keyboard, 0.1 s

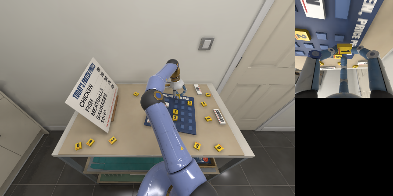R 229 604 625, 34 94 -1, 53 -18 83, 28, tips 0 -25 147, 23 15 147, -11 6 142. Base. Camera 682, 0 71 70, 100 0 0

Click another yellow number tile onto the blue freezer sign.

> a1 f4 s2 e2 x15
